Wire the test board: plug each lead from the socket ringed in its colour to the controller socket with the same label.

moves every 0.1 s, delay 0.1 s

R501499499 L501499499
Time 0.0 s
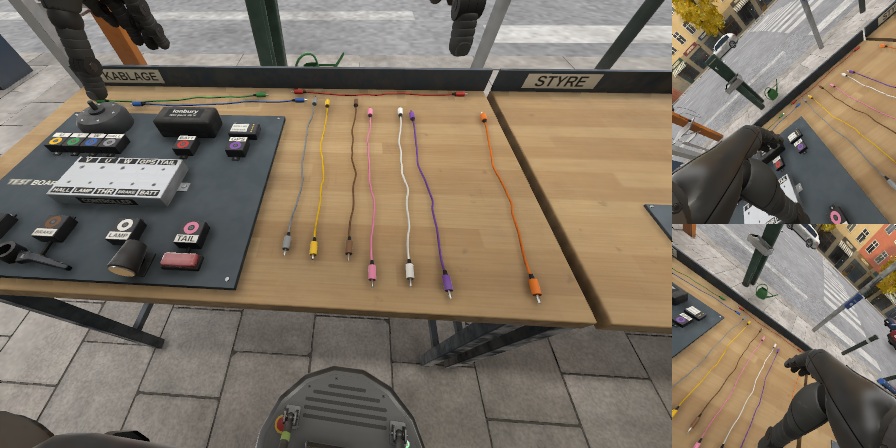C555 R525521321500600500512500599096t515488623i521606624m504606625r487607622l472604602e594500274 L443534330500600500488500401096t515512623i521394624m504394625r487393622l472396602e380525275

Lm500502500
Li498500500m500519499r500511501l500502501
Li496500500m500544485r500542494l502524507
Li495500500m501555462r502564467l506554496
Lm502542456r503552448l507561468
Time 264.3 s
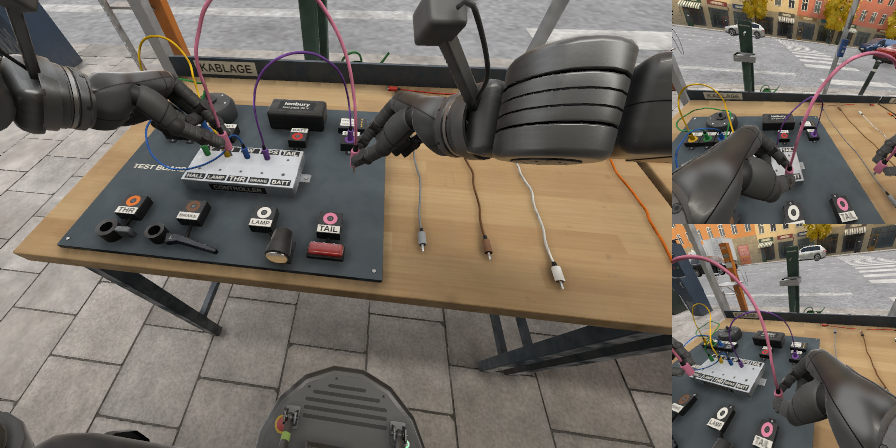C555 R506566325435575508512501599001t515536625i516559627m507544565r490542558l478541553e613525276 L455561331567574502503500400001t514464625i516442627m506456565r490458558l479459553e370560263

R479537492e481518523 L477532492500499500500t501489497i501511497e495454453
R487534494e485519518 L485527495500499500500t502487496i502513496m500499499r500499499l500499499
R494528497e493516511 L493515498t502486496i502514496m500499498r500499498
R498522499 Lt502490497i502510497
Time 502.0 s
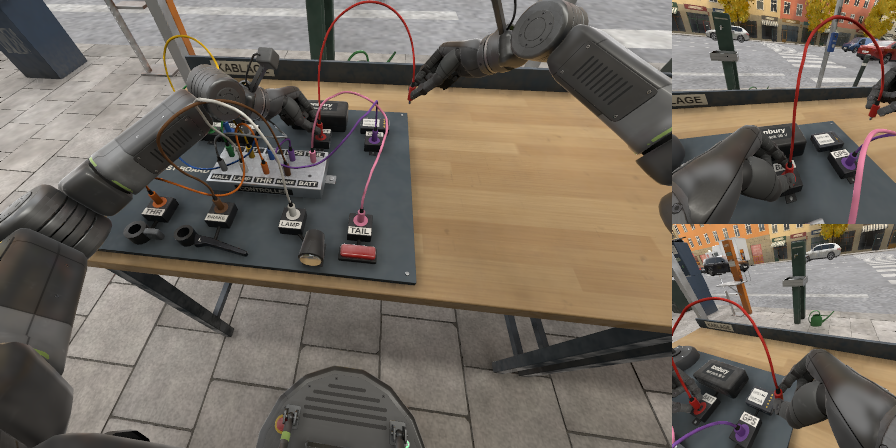C555 R540574388433574502503500600001t514535624i516558626m507544566r490542558l479541553e602552290 L488591381566575498492504400000t515463624i515441626m506455565r490457557l478459552e402574301

hold
Lt500486495
L500501498501499501500t501481492i503520492
L500501497503497501500t501479492i502521492
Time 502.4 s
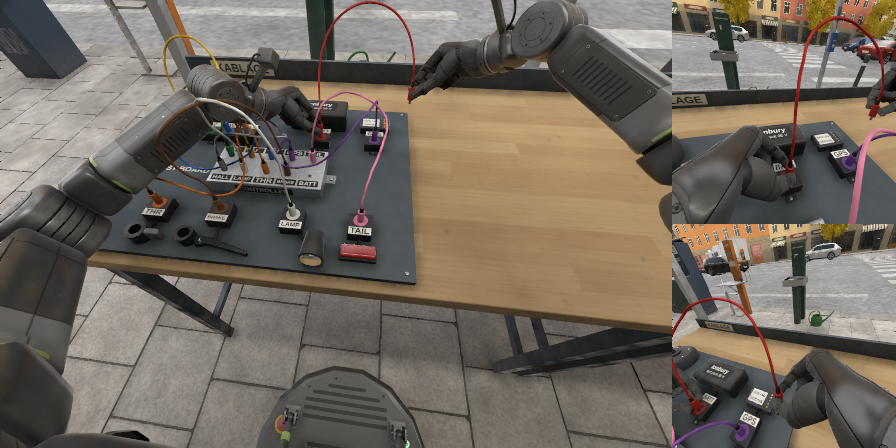C555 R540574388433574502503500600001t514535624i516558626m507544566r490542558l479541553e602552290 L488591381566575498492504400000t515463624i517441626m506455563r490457556l478458551e402574301

L500502497504497500500i502521491
L500503498
L499504498
L499505498
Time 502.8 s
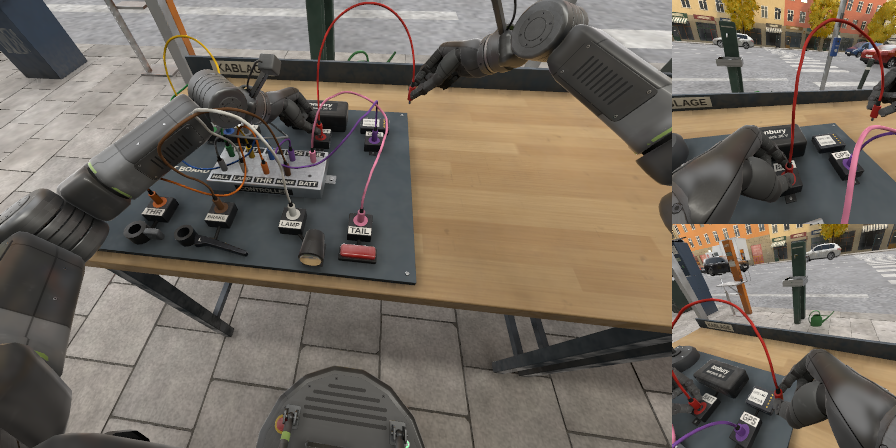C555 R540574388433574502503500600001t514535624i516558626m507544566r490542558l479541553e602552290 L488591381566575503495508400000t514463624i516441626m506455563r490457556l478458551e401575300

L499506498
L500508499
L500508499
hold
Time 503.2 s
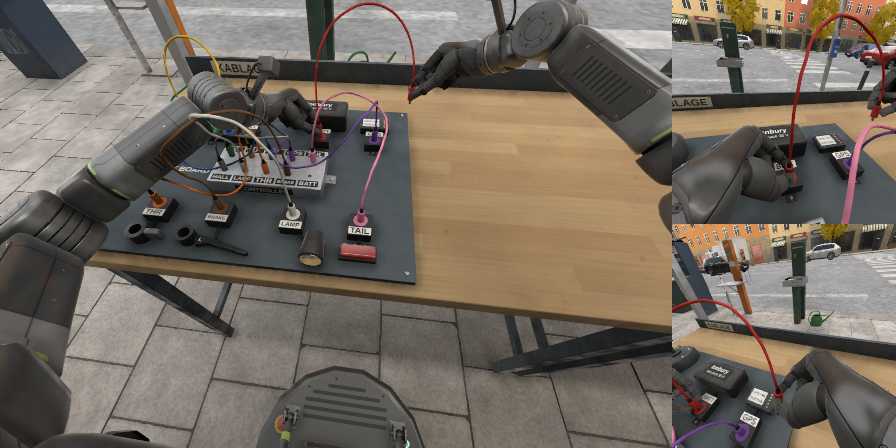C555 R540574388433574502503500600001t514535624i516558626m507544566r490542558l479541553e601553291 L488591381566575503495509401000t514462624i516441626m506455563r490457556l478458551e401575299

L500506498
hold
hold
hold
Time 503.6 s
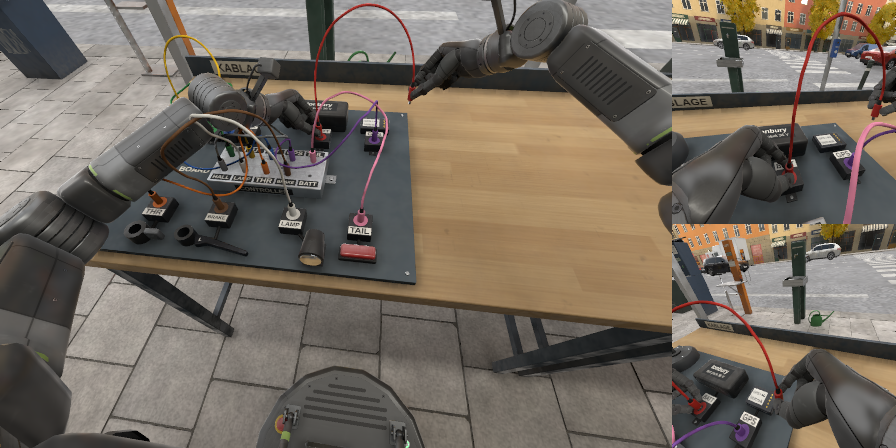C555 R540574388433574502503500600001t514535624i516558626m507544566r490542558l479541553e601553291 L488592381566575503495509401000t514463624i516441626m506455563r490457556l478458551e401576299

hold
hold
L501503498499500504500t502479491i504522491
L501501498499500506500t502478491i504523490e503492505
L501502498
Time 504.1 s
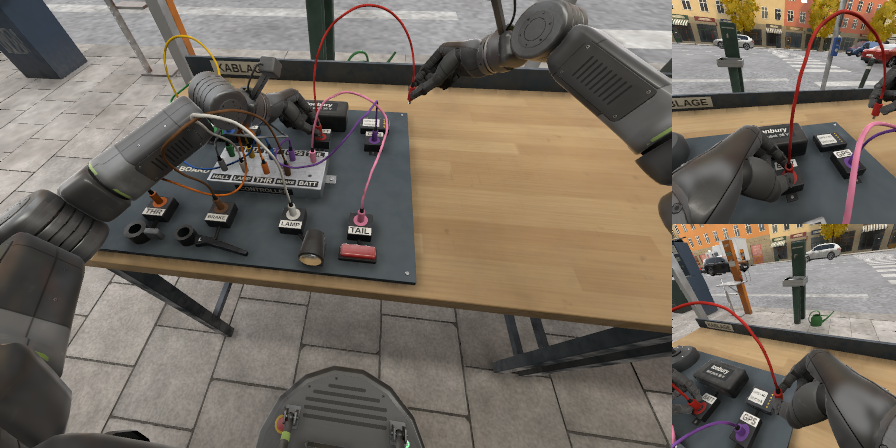C555 R540574388433574502503500600001t514535624i516558626m507544566r490542558l479541553e602553291 L488592381564576503495509400000t514463624i516442626m506455563r490457556l478458551e401575299

L500505498t502477491i504524490
L500507498
L500509498
L500509499
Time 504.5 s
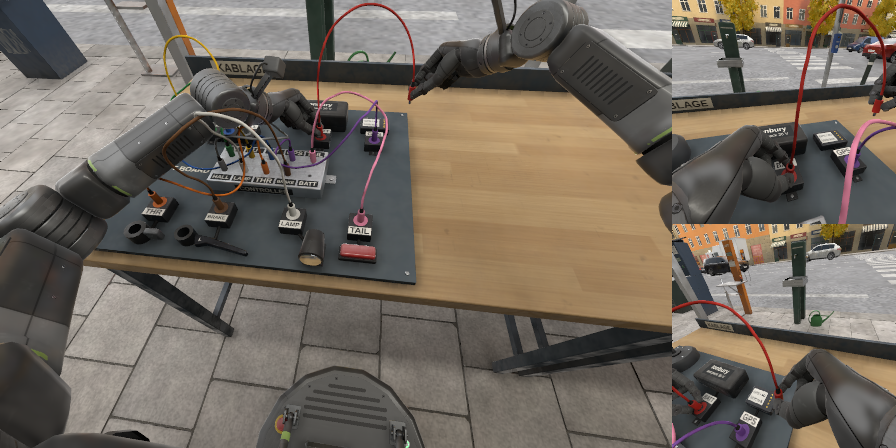C555 R540574388433574502503500600001t514535624i516558626m507544566r490542558l479541553e602552291 L488592381563578503495509401000t514463624i519442626m506455563r490457556l478458551e401574300

L500509500
hold
L500509499
hold
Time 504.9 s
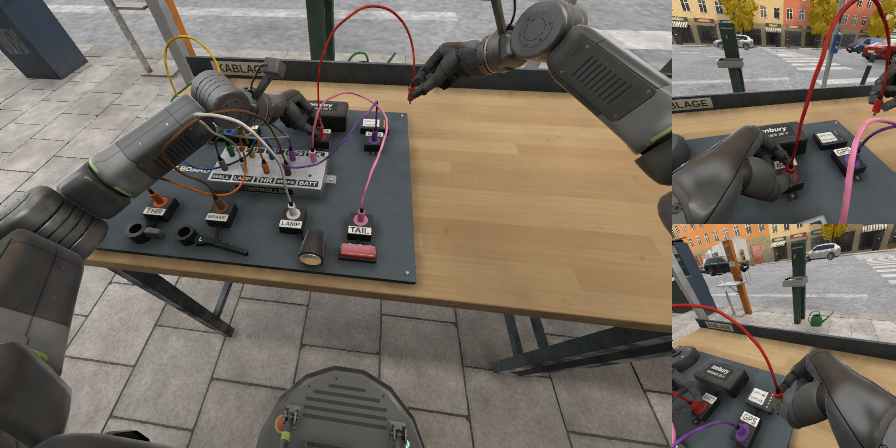C555 R540574388433574502503500600001t514535624i516558626m507544566r490542558l479541553e601553291 L488592381563578503495509401000t514463624i520442626m506455563r490457556l478458551e401574301

Lt503477491i500523490
hold
hold
hold
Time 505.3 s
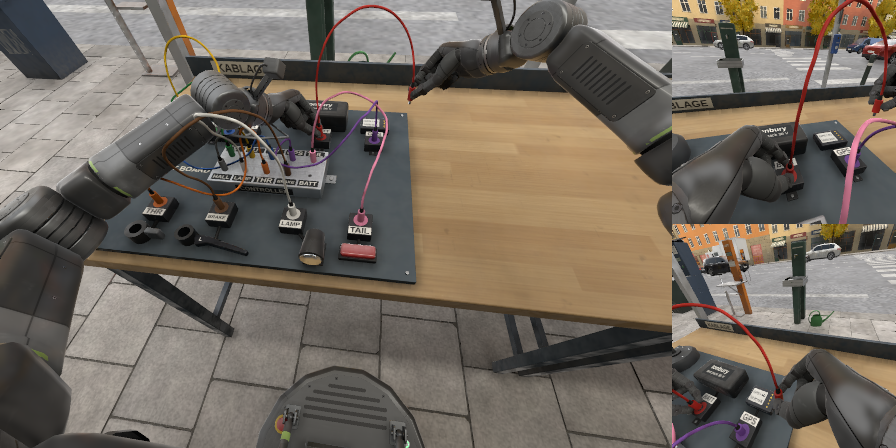C555 R540574388433574502503500600001t514535624i516558626m507544566r490542558l479541553e601553291 L488592381563577503495509401000t514463624i517442626m506455563r490457556l478458551e401574300

hold
hold
hold
hold
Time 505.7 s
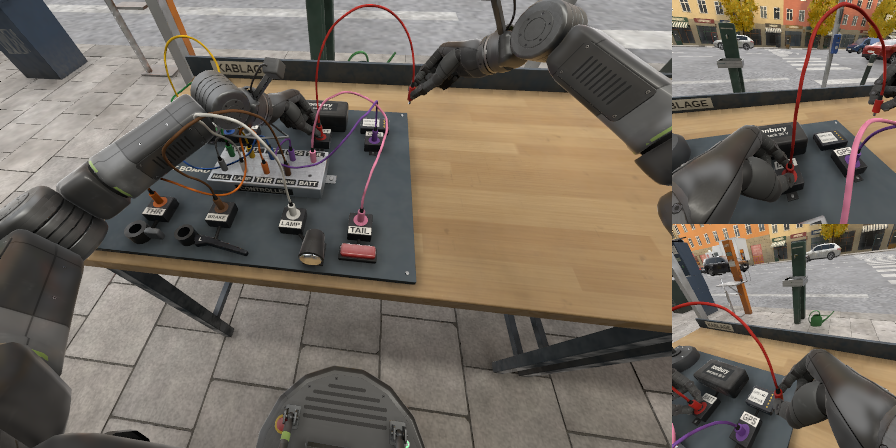C555 R540574388433574502503500600001t514535624i516558626m507544566r490542558l479541553e601553291 L488592381563577503495509401000t514463624i517442626m506455563r490457556l478458551e401574300

Lt502485494i501515494
Lt500496499i500504499
Lt499501500i501499500
Lt498502500i501499500
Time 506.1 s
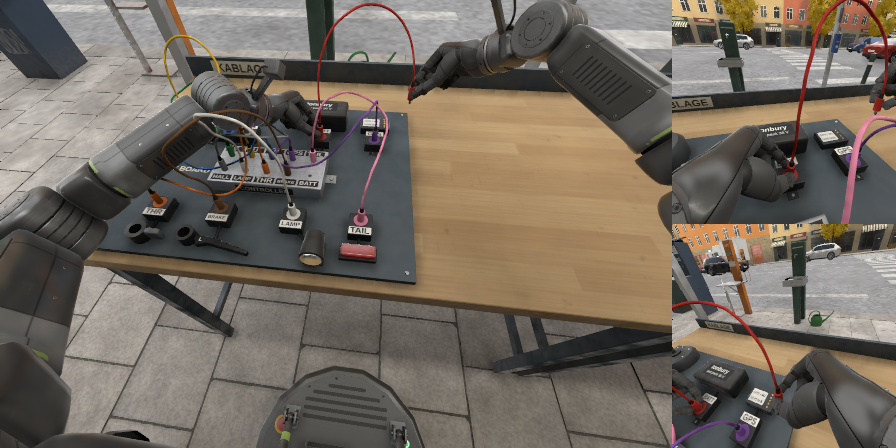C555 R540574388433574502503500600001t514535624i516558626m507544566r490542558l479541553e601553291 L488593381563578503495508400000t515462624i516442626m506455563r490457556l478458551e401574300

Lt499504500i500497500
Lt499504500i500497500
Lt499507501i499496500m500500502r500501502l500501501
Lt499508501m500501505r500501504l500501503
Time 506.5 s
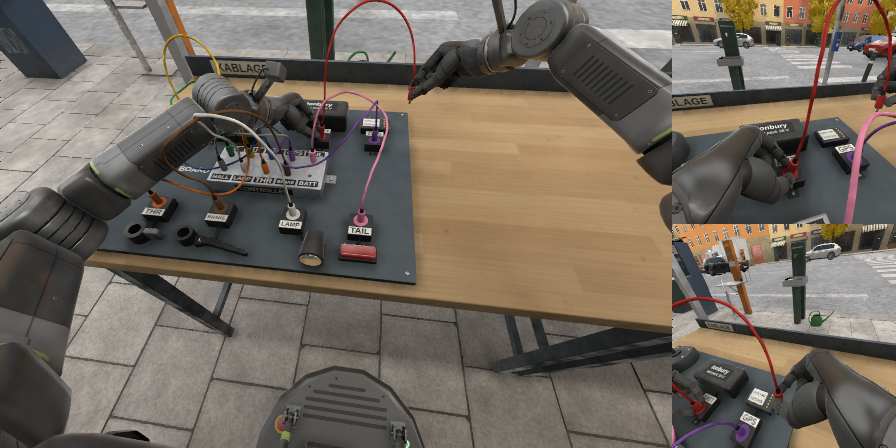C555 R540574388433574502503500600001t514535624i516558626m507544566r490542558l479541553e602552290 L488594381562578503495508400001t515463623i517439626m506455563r490457556l478458551e401574300

Lt499509502i499499500m500501504l500501503
Lt499508501m500501507r500503504l501502505
L500498499500501503500t500504500i499499499r500503504l500501503
L502495499499502510500t501500500m500500505r500502503l500500503
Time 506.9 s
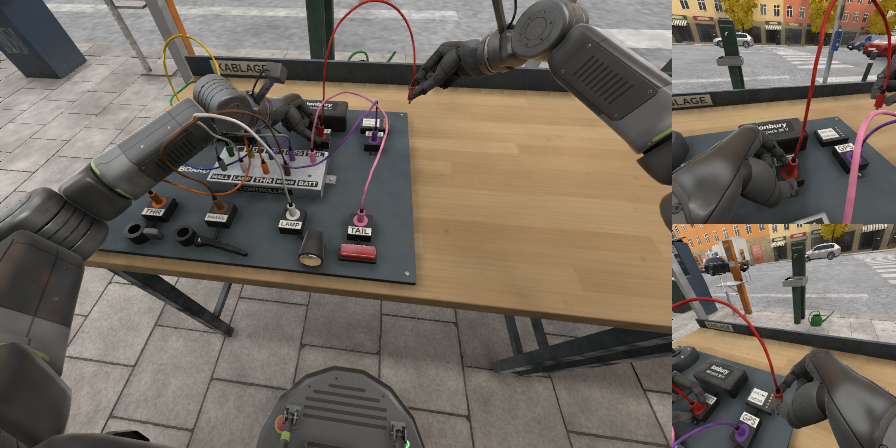C555 R540574388433574502503500600001t514535624i516558626m507544566r490542558l479541553e602552290 L488594380562578503494508400011t514472625i516436626m506457570r490460561l478460556e401575300

L504491500499502517500r500500502l500500502
L506489500499502520500i500499500m500500502
L506489500499502521500t500499500r500499501l501500502
L505490500499501522500r500499501
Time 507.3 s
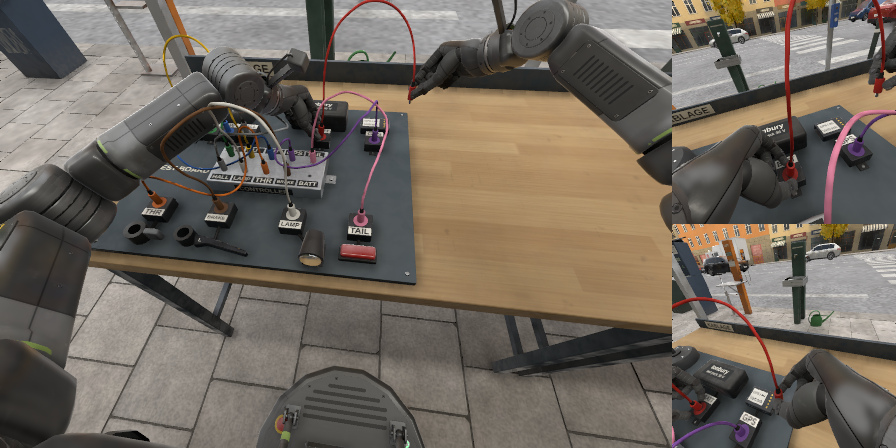C555 R540574388433574502503500600001t514535624i516558626m507544566r490542558l479541553e602552290 L489592381543590499490504401011t515472625i515435625m506457573r490461564l478461558e406569304

L504491499499501519500r500499501l500500501
Rt501507498 L503494499499500511500r500500502
L501497499500500504500
hold
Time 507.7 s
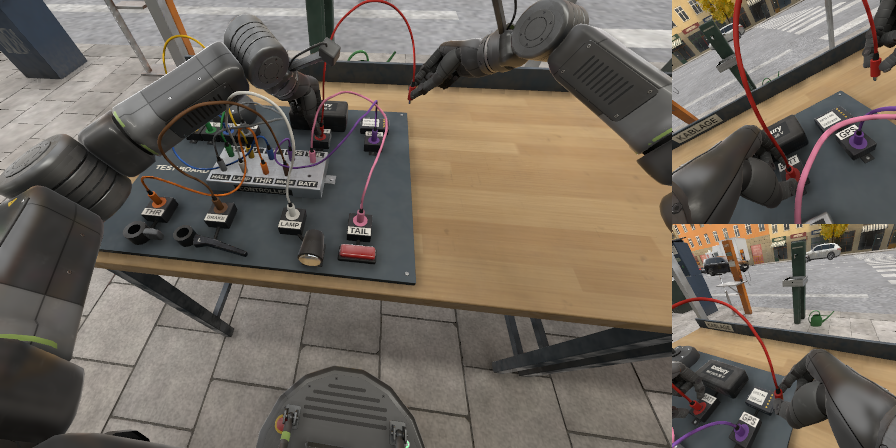C555 R540574388433574502503500600001t514535624i516558626m507544566r490542558l479541553e601552290 L489590381522597498489500401011t515471625i515435625m506457574r490460566l478461559e414561310

hold
hold
hold
L502495499
L503491498
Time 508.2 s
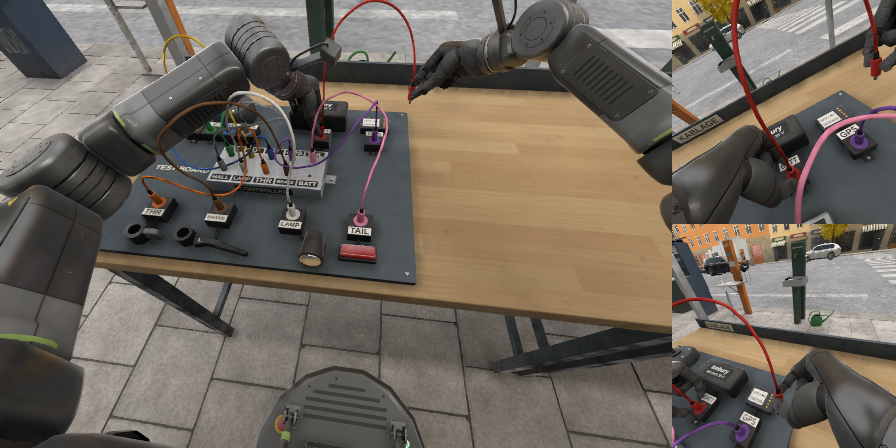C555 R540574388433574502503500600001t514535624i516558626m507544566r490542558l479541553e602552290 L489590381522598498489500401011t515471625i515435625m506457574r490460566l478461559e414561310

L503490498
L502493498t500496499i500502500
L501496499499500500500t500494500i500504501
Li500504500
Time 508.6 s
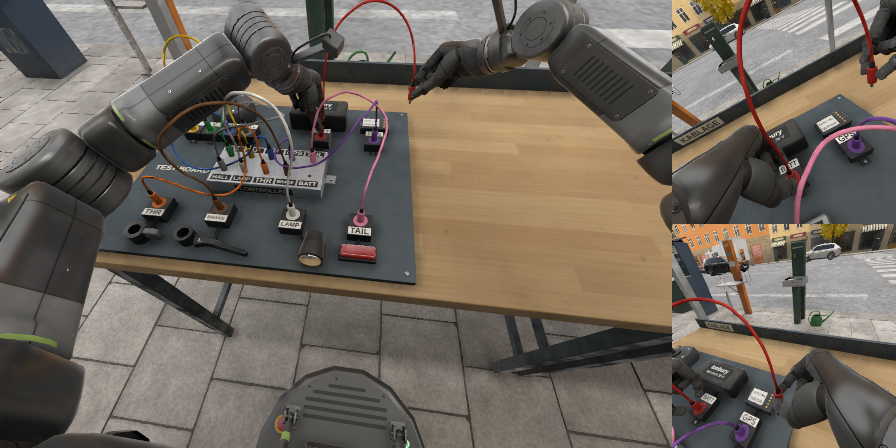C555 R540574388433574502503500600001t514535624i516558626m507544566r490542558l479541553e602552290 L490587381522598498489500401008t515470624i515436625m506457574r490460566l478461559e415560310

Lt500496500i501505500
Lt500495500i501507500
L499500499500500499500t500495500
L498500499500500498500i501506500
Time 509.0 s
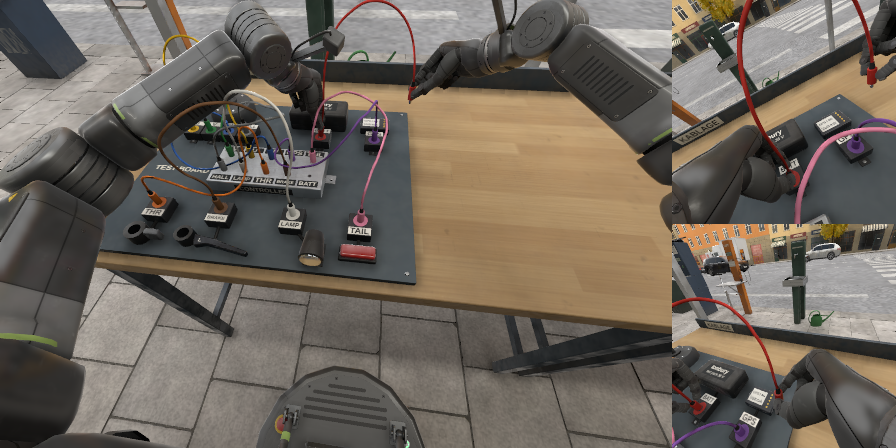C555 R540574388433574502503500600001t514535624i516558626m507544566r490542558l479541553e602552290 L490587381522597497489500401000t515464625i516442626m506457574r490460566l478461559e415560310

L496501499499500494500t500498500i501506500
L494502500498501491500t501486495i502515494m500500499r500499498l501500499
L495504500498501493500t503472488i505528486m500500497r500500497l501500497
L496507499499500497500t504463481i507537479e495503497
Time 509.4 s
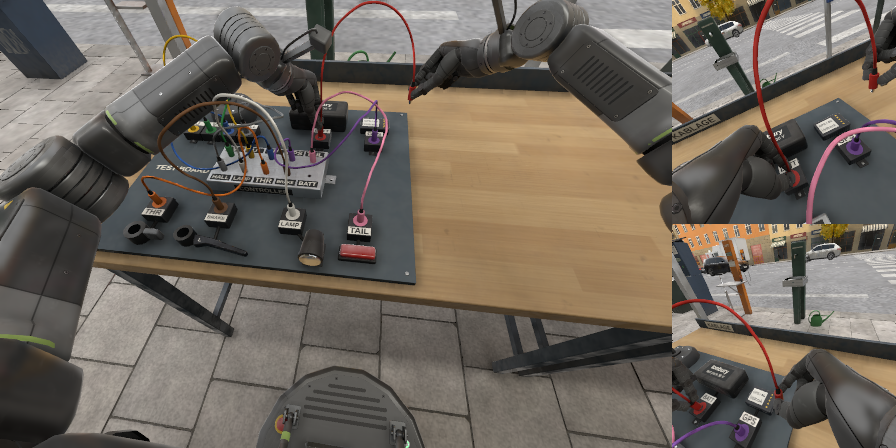C555 R540574388433574502503500600001t514535624i516558626m507544566r490542558l479541553e601552290 L489587381531595495488499401000t515462625i516446626m506457573r490460565l479461559e413562309

L498511497m500500497r500500497
L498516497m500500497r500500497l500500498
L498520497m500500497l500500498
L498522498i506529481m500500497r500500497l500499498
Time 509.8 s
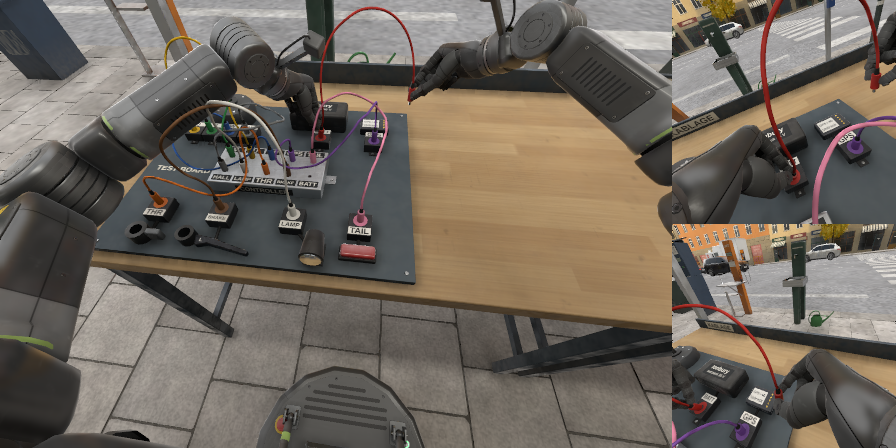C555 R540574388433574502503500600001t514535624i516558626m507544566r490542558l479541553e601553291 L488589381533594496488500401000t509456622i518457622m506457569r491460562l479460556e411563309

L500513498t509481490i503512491m500500497r500500497l501499498
Li502511493m500500497l500499498
Lt509482491i502511493m500500497r499499498l500499498
Lt510481490i503513491m500500497r499499498l500499498
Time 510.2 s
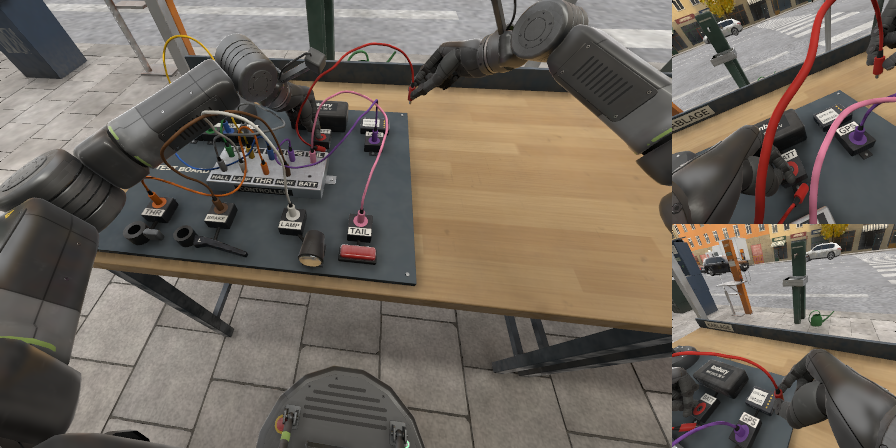C555 R540574388433574502503500600001t514535624i516558626m507544566r490542558l479541553e602552290 L488594380532595495488499401000t509447618i520466618m506455567r491460559l479459553e410565307

Lt509481490m500500497l500499498
Lm500500497r500499499
Lt508485493i502509494m500500497r500499498l500499498
Lt508493497i501501499m500500497r500499497
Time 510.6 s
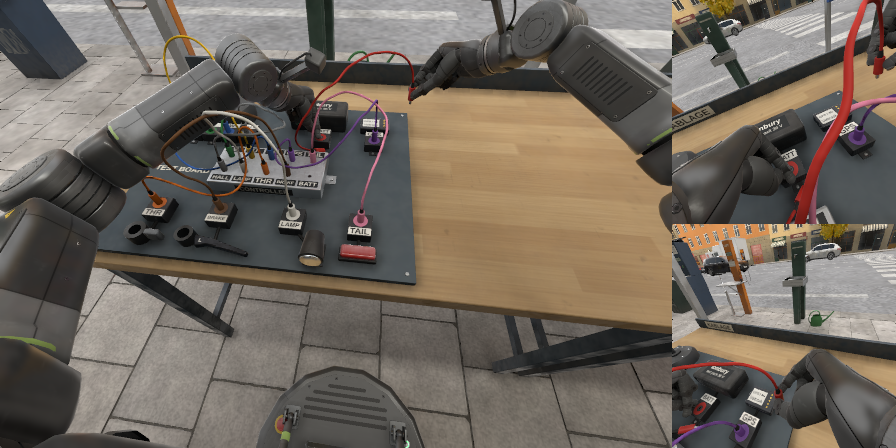C555 R540574388433574502503500600001t514535624i516558626m507544566r490542558l479541553e602552290 L488594380532595495488499401000t509446618i520466618m506455565r490459557l478458551e410565307

L501495499501500501500t506501501i500494502m500499497l500499498
L503490500501500504500t505509505i499488505r500499498l499499498
L506485500502500507500t505510505i499487505m500501500r500498501l500501501
L507484500502500508500t505508504m500502503r500499503l501502503
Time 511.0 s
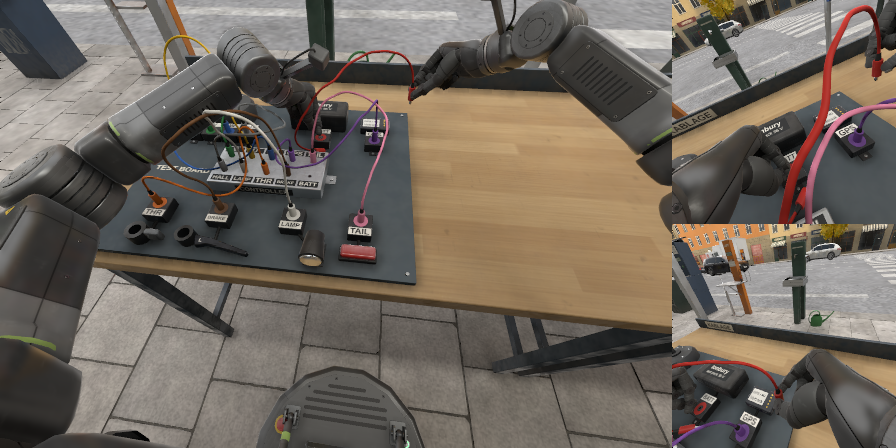C555 R540574388433574502503500600001t514535624i516558626m507544566r490542558l479541553e602552290 L489592380528596496488499401000t509450620i519461620m506453561r490458554l477457549e411564308

L506487499501500506500t505508503i501489504m500500502
Lt504514504i500483505m500503504r500502503l501503503
Lt504520504i500477505m500503507r500501504l500501504
L499499499t504520503i500478504m500500508r500502508l500501507
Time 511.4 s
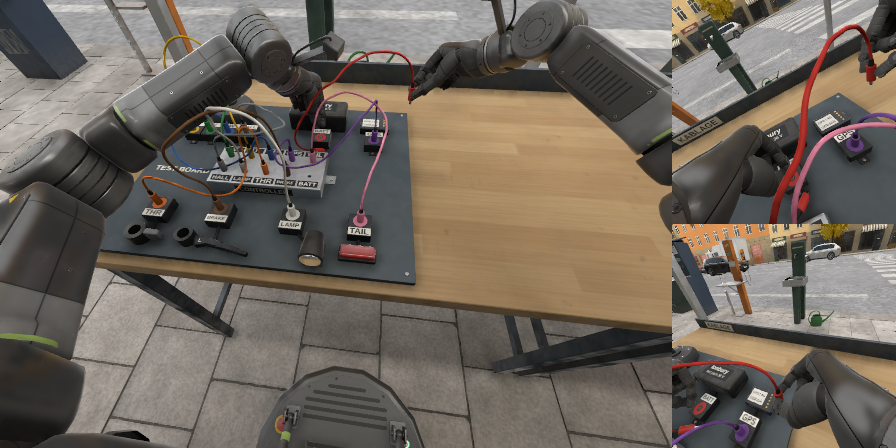C555 R540574388433574502503500600001t514535624i516558626m507544566r490542558l479541553e601552290 L490588380522598497488500401000t509456622i520452622m506456565r490458558l478460552e415560310

Lt502512501i499487501m500500506
Lt501505500m500499505
Lt501501500i498499500r500500502
Ll501500501
